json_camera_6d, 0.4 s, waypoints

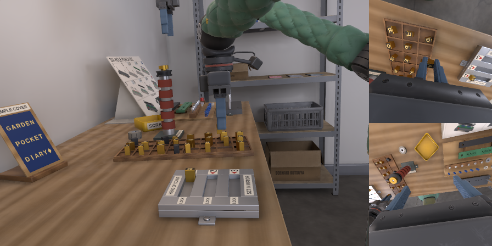R -56 -310 1063, 7 98 20, 10 -21 97, 110. L 87 0 733, 7 98 20, -13 21 -97, 17. Camera 234, -7 -98 -20
{"right": {"position": [-0.056, -0.310, 1.063], "rotation": [-0.992, 0.053, 0.110, 0.097, -0.206, 0.974], "gripper": 0.110}, "left": {"position": [0.087, 0.000, 0.733], "rotation": [0.989, -0.043, -0.141, -0.130, 0.208, -0.969], "gripper": 0.017}}

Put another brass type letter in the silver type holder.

{"right": {"position": [-0.057, -0.310, 1.062], "rotation": [-0.993, 0.053, 0.110, 0.097, -0.207, 0.973], "gripper": 0.110}, "left": {"position": [0.056, 0.000, 0.665], "rotation": [0.839, 0.048, -0.541, -0.538, 0.212, -0.816], "gripper": 0.000}}
